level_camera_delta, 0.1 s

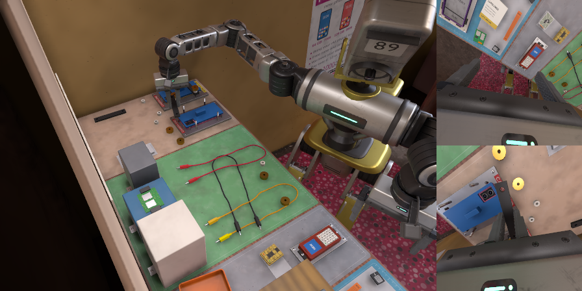R -163 704 903, 0 100 -4, -96 -1 -27, 19. L 331 577 324, 0 100 0, -79 0 62, 110. Base. Camera 794, 0 71 70, 100 1 0

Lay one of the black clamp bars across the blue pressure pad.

R541509496499477499481 L500500500500500500500 B500500500
